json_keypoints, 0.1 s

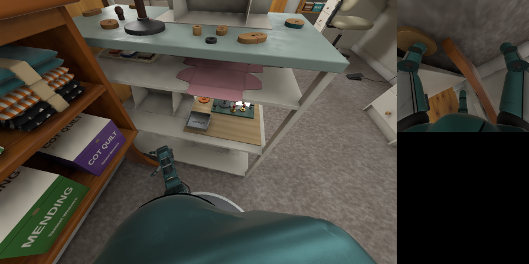R 562 65 72, 33 55 -77, 2 81 58, 148, tips 0 -84 153, 73 42 153, -73 42 152. Base. Head -24 52. Camera 98 -31 915, 56 -25 -79, -41 -91 0
{"arm": {"points": [523.2, -0.4, 164.3, 560.7, -2.7, 22.8, 564.0, 133.4, 120.9], "thumb": [0.0, -83.9, 152.6], "index": [73.4, 42.4, 152.5], "middle": [-73.5, 42.4, 152.1]}, "base": [0.0, 0.0, 0.000], "head": [-0.421, 0.910]}

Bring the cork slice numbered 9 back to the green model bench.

{"arm": {"points": [513.9, -2.8, 164.0, 548.8, -7.0, 21.9, 550.3, 131.1, 117.2], "thumb": [0.0, -86.7, 151.7], "index": [73.3, 42.2, 152.2], "middle": [-73.5, 42.3, 152.1]}, "base": [0.0, 0.0, 0.001]}
